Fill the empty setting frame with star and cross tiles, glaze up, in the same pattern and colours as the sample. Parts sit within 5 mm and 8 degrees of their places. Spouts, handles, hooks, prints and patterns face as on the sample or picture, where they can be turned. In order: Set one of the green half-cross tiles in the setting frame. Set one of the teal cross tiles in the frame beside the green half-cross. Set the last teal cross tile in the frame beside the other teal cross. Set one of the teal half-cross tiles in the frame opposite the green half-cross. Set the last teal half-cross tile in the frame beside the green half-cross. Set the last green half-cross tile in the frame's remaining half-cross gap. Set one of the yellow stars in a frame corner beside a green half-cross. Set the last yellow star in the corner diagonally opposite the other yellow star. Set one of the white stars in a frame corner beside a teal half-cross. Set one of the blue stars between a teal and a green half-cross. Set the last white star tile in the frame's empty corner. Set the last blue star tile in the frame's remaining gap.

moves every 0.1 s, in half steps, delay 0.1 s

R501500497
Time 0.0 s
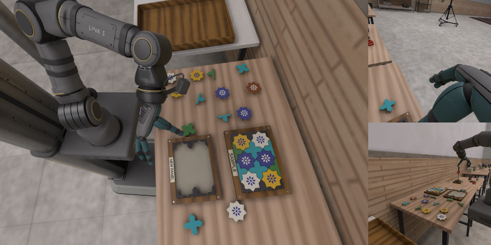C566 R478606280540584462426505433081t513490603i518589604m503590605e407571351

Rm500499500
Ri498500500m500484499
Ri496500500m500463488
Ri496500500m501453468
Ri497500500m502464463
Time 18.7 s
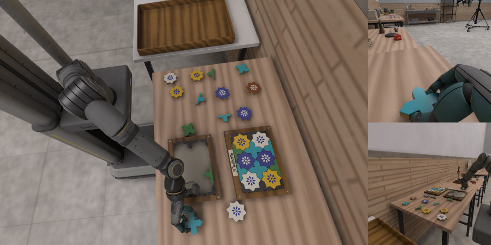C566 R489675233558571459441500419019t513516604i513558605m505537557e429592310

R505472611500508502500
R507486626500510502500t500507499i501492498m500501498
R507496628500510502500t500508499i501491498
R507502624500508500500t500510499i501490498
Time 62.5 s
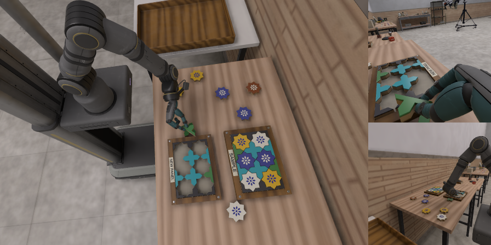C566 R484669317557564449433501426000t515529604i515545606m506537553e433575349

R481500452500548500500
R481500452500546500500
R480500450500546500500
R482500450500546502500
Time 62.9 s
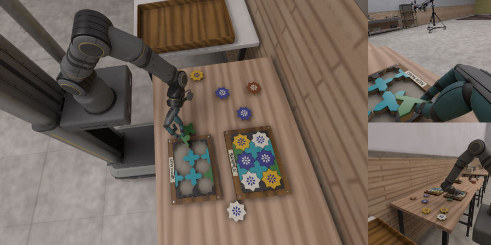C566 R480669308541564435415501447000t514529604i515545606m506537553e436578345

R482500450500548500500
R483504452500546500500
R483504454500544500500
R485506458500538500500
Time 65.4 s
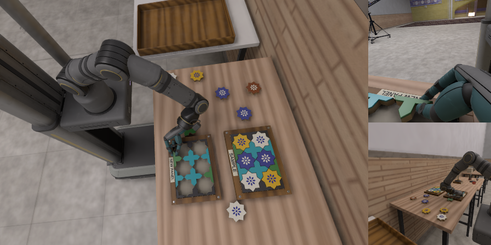C566 R473676294501564423400499497000t514529604i514545606m506537553e446592336

Rt500499500i500502500
Rt500499500
R500498500t500498500i500503500
R500484500t500491500i499511499m500500502
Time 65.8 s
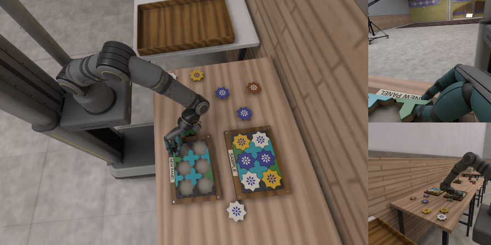C566 R473677294500564423400498499003t513527604i514547606m506537553e446592336

R501470506500498500500t500487500i499515499m500499506
R500460524500490500500t500483500i499518499m500500504
R497460549502480500500t500482500i500518500m500500505
R497470573502468500500t500481500i500518500m500500504
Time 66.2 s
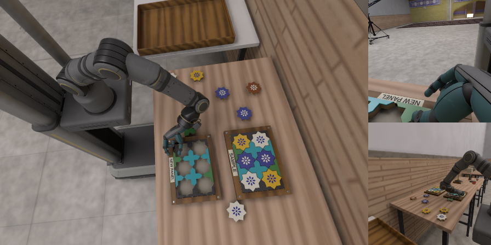C566 R473673295501564423400498497022t513515604i513561605m506537558e445590337

R495480590502460500500t500483500i500518500
R497490598502456500500t500488499m500500502
R495496602502454500500t500495499i500507499
R496500604502454500500t500499500
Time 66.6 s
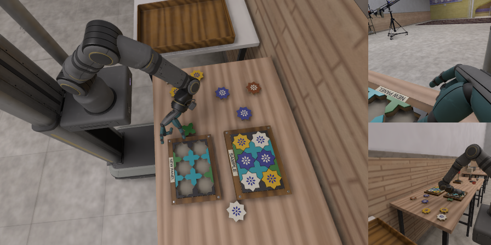C566 R473669309517565426403499476054t513494604i513584605m506537561e440582343

R496500604502452500500
R498500604502454500500
R498500604502454502500
R498500604502454502500
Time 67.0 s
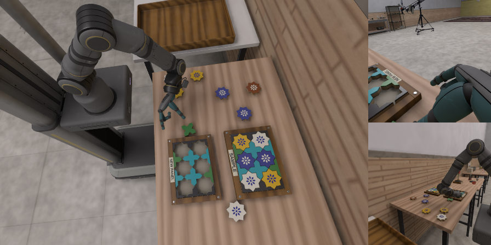C566 R473669327537565434413500451056t513492604i513586605m506537562e437578351

R497500602500452502500e489494534
R497500602500452500500e491496532
R497500602502452500500
R499502599502454500500
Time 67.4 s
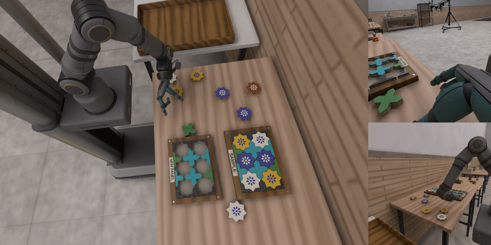C566 R473669345553566447430499429056t513493604i513586605m506537562e435576357

R499508597502456502500
R499520585500460502500
R499534573500466502500
R499540549502476500500
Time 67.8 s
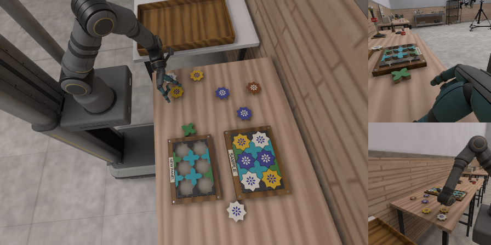C566 R473670362565566463451500413056t513493604i513586605m506537562e435577364

R500540528502486500500
R502528512
R501516504
hold
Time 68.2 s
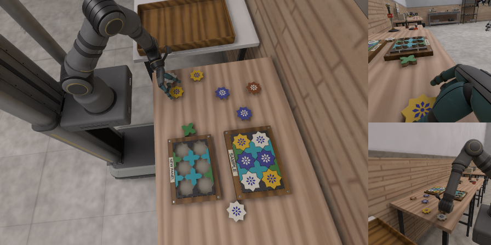C566 R473677369569566471461500408056t513493604i513586605m506537562e438581368

hold
hold
R503512495t500503500i500495501
R503524495t500509500i500489501
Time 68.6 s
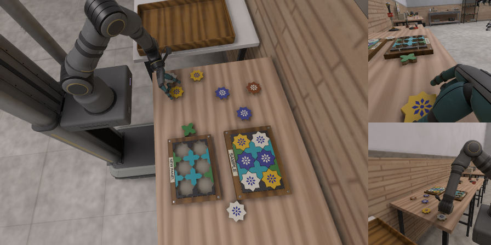C566 R473677369569566471461500408056t513493604i513586605m506537562e439582368

R503524495t500512500i500486500
R502514498t500511500i500489500
Rt500511500i500495500
Rt500505500i500495500
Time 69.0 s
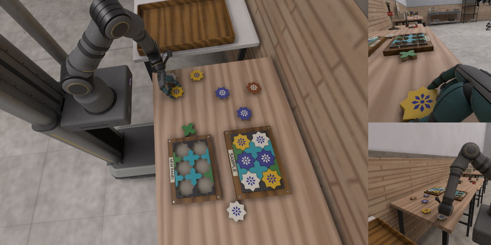C566 R474681369569566471461500408036t513505605i513571605m506537562e441584369

Rt500501500i500497500
Rt500506500i500490500m500500499
Rt501514499i501485499m500500497
Rt501517498i501483498
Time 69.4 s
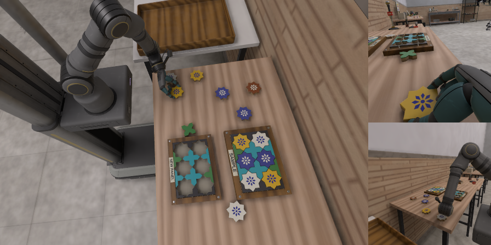C566 R474681369569566471461500408034t513507605i513569606m506537561e441585369

R502490500t501518498i501483498m500500497
R502476498i501483497m500500497
R503456493
R504442483m500500497
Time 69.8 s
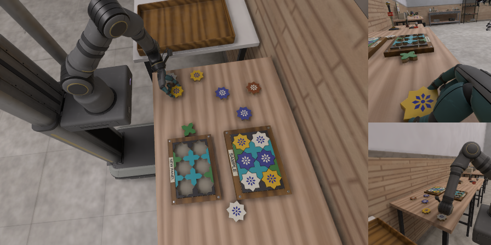C566 R474679369569567471461500408032t513508605i512569605m506537557e440584369

R513444453500498500500
R521454422
R528470395500496500500m500500498
R530484380
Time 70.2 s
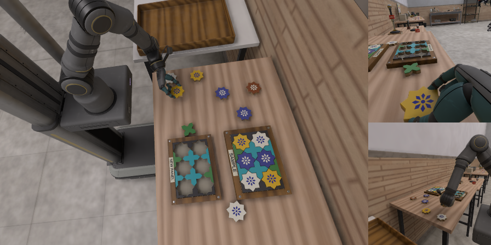C566 R476670360569567472462500408032t513508605i512569605m506537555e433576364

R527494372500494500500
R523498369
R516498368500494500500
R510498369
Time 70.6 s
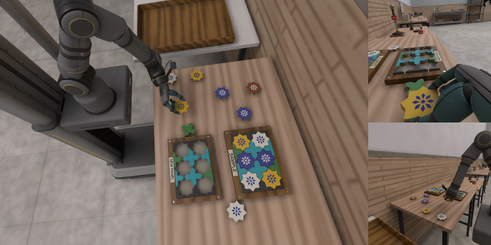C566 R481669339570567474464500407032t513508605i512569605m506537554e428571356

R504498368500496500500
R498500369500496500500
R495500371498496500500e485496454
R490502380498496500500e489498455
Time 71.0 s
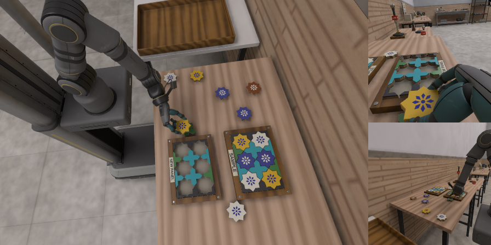C566 R482669317570567476467500406032t513508605i512569605m506537553e424569349

R490506396500496500500
R489512417
R494518444t500517498m500501499
R497520470
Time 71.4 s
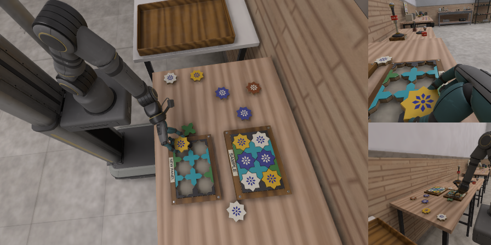C566 R480670300571567477469500405032t513508605i512569605m506537553e423569342

R500516488
hold
hold
hold
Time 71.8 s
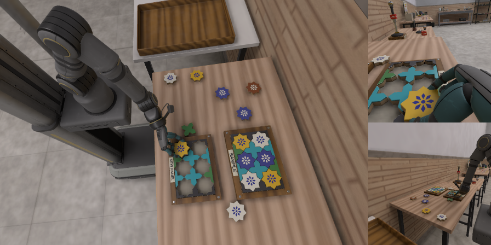C566 R480673298571567477469500405033t512508604i512569605m506538553e425571339

hold
R502502500
R502504500
R502506500500502500500
R502508500
hold
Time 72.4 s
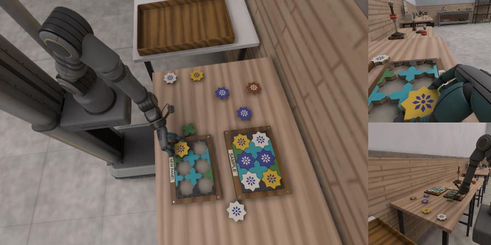C566 R480673298571567477469500405033t512508604i512569605m506538553e426571339

hold
hold
hold
R500502498t500509499i501491499
R500504498t499500500i500499500
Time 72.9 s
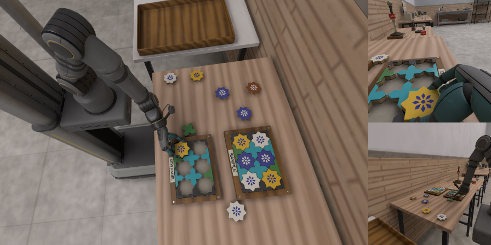C566 R480674298571567476468500405033t512508604i512569605m506538553e427572339

R500504498t500499500i500501500
Rt500499500i500502500
Rt501498500i500502500
R500498502t501498500i500502500
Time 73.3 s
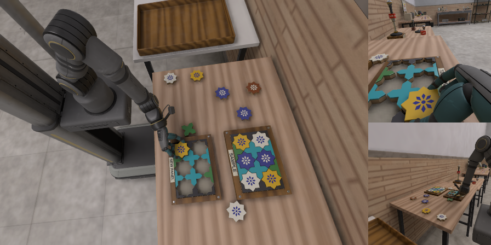C566 R480675297571567476468500405036t512506604i512571605m506538553e427572339

R503486506500498500500t501492500i500509500m500499504
R506474513500496500500t500487500i500513500m500498506
R517468532500488498500t500489500m500498506
R529470556500480498500i500506499m500500505
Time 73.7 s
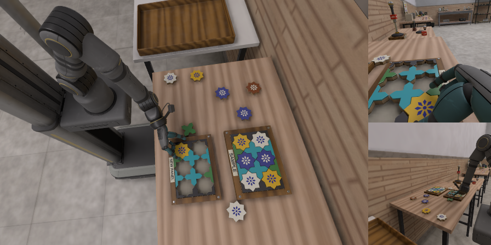C566 R481672299571566477469500405052t512496605i512583605m506536557e426571340

R541480583500470498500i501501500m500501504
R550488602500464498500i501501500
R552494614500460500500
R553498619500458500500
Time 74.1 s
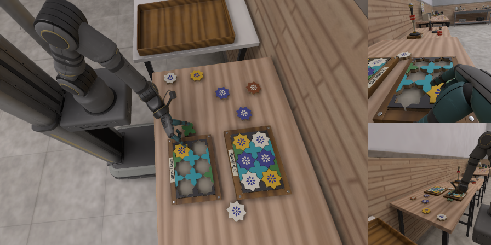C566 R487669313575566489486500401057t512492604i513586605m506537562e423569344

R549498624500456498500
R546500627500454498500
R540500627502454498500
R534500628502452498500
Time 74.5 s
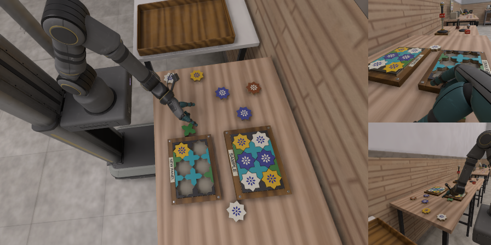C566 R496669335575565508511499401057t512492604i513586605m506537562e425569348

R525500628502452498500
R518500629502452498500
R510500630502452498500
R505500629502454498500
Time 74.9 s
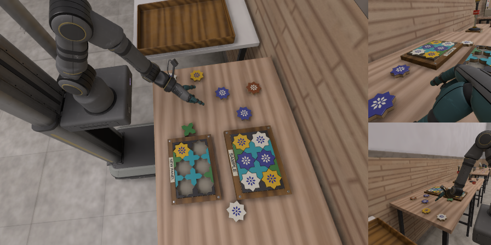C566 R500669357571564529538500408057t512492604i513586605m506537562e426570351

R499502628502454498500
R496508622502454498500e520512509
R494520606502460500500
R495532584502468500500
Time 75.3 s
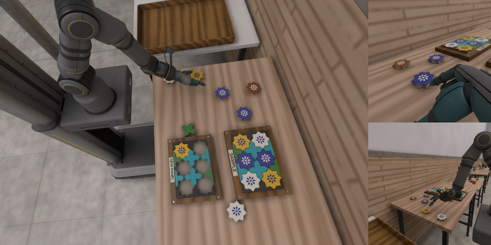C566 R499670379561563547561499421057t512492604i513586605m506537562e428571354

R496540555502478500500
R497540533
R500530512500494500500
hold
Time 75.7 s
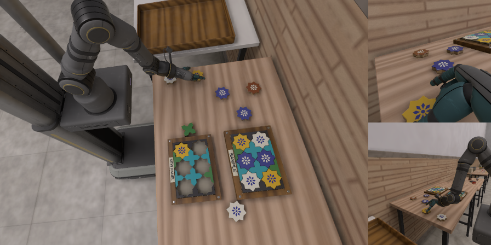C566 R499676389555563555570500429057t512492604i513586605m506537562e435576355

hold
R500500498
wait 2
R502512500t500507500i499494500
R504524501t500512500i499489500
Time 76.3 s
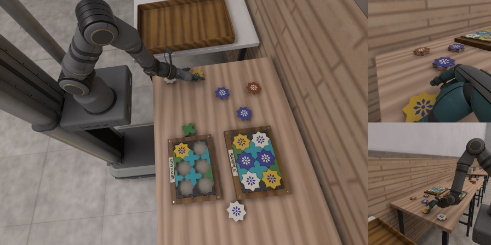C566 R498677389555563555571500429057t512492604i513586605m506537562e437578356

R504524501t500512500i500488500
Rt500511500i500489500
Rt500502500i500498500
Rt501508500i501493500
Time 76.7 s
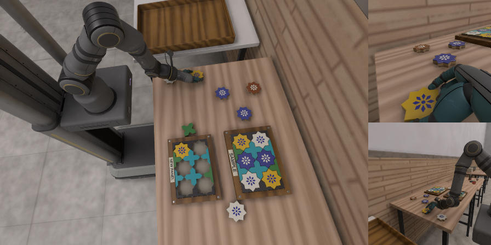C566 R499681390555563555571500429037t512505605i513572605m506537562e440581356

Rt501513499i501487499m500500497
Rt501518498i502483498
Ri501484498
R500498498t501517498i501482498m500500497
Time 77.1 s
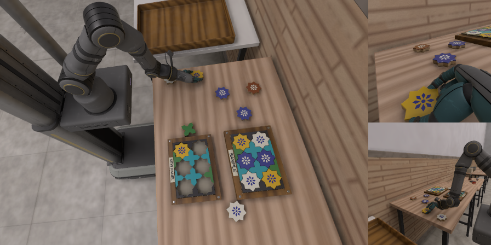C566 R499681390555563555571500429032t513509604i513570605m506537559e440581356

R500488498
R500474498m500500497
R500454490500502500500
R501440478500506500500m500500498
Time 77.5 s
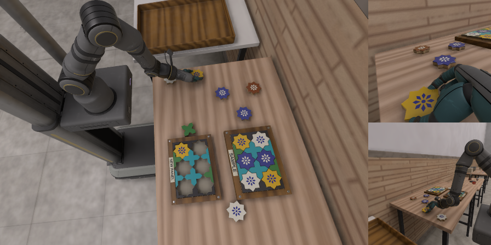C566 R499678390555563555571500429032t513509605i512570605m506537556e439579356

R501442443500514500500
R503454411500522500500m500500498
R505474384500530500500
R505488370500534500500
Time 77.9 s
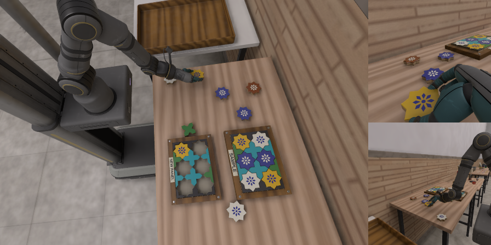C566 R499669379559563550565500424032t513509605i512570605m506537554e429572354

R506496364500534500500
R505500362500536500500
R505500362500536500500
R504500364500536500500
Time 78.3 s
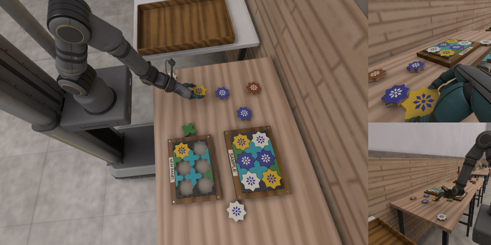C566 R500669356568563537548500412032t513509605i512570605m506537554e426570349

R504498364500536500500
R503500362500536500500
R501500362500536500500
R501500362500534500500
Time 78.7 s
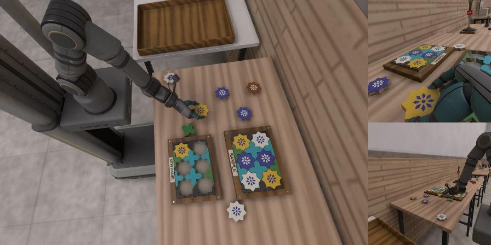C566 R501669333574563523529500404032t513509605i512570605m506537554e425570345

R502498364500534500500
R500500365500534500500
R500500365498536500500
R500500365498536500500e513518464
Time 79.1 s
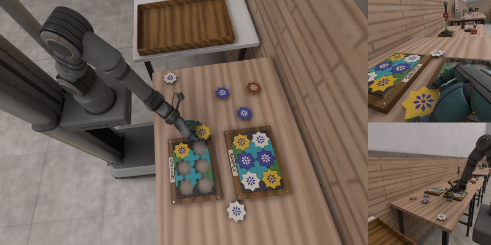C566 R501669309577563508509501400032t513509605i512570605m506537554e426571340

R500500365498536500500
R498500365500536500500
R498500367500534500500
R497502375500532500500
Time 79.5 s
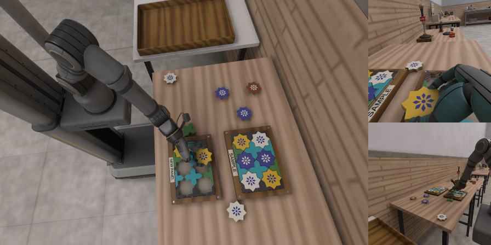C566 R501669286577563491488500401032t513509605i512570605m506537554e428574334

R497506389500528500500
R498510409500524500500
R501516439500516500500
R501520465498510500500
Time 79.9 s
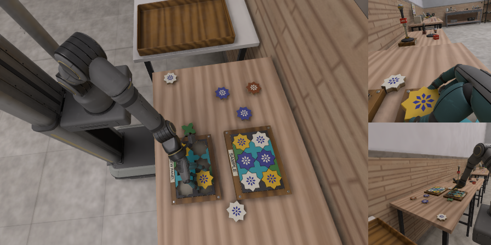C566 R500670267575563479473500404032t513509605i512570605m506537554e432579329

R500516486
hold
hold
hold
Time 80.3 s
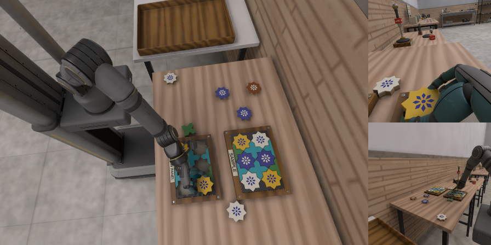C566 R500672264574563476470500405032t513509605i512570605m506537554e434582327

R502502502
R504504501500502502500
R504508501
R502508502
R500506500
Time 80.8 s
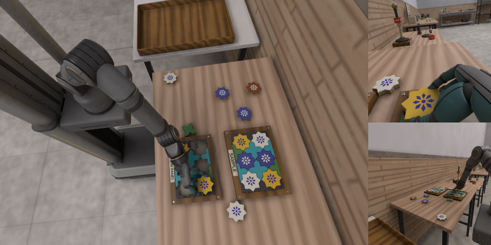C566 R501674264573563476469499405032t513509605i512570605m506537554e435583327

R500502500
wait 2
R500502500t500509499i501491499
R500504500t499500500i500499500
Rt500499500i500501500
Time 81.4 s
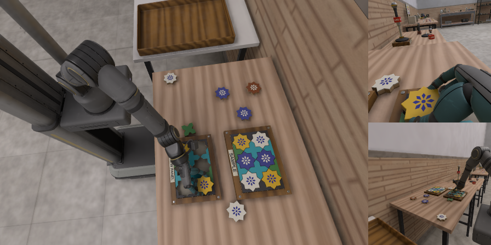C566 R501674264573563476469499405032t513509605i512570605m506537554e435583327

Rt500499500i500502500
Rt501498500i500502500
R502498500t501498500i500502500
R504488497500498500500t500492500i500508500m500500503
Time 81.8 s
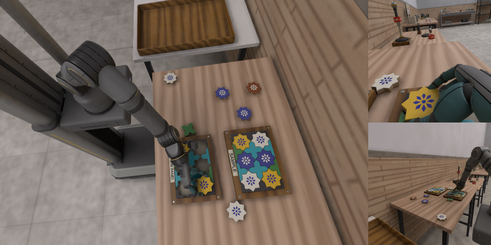C566 R501675264573563476469499405036t512507604i512572605m506537554e435584327

R507476495500496500500t500487500i500513500m500500505
R520470483500488500500m500500505
R534470469500480500500m500500505
R550478454500470500500m500500504
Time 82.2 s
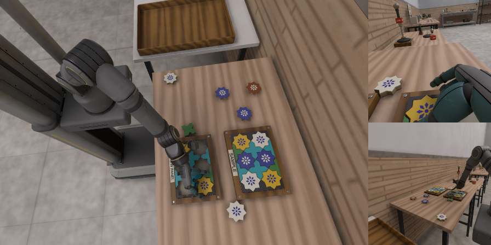C566 R502672263574563478471499404054t512495605i512585605m506537558e434582327

R558486445500464500500
R566492439500460502500
R569498437500458502500
R571504437500458502500
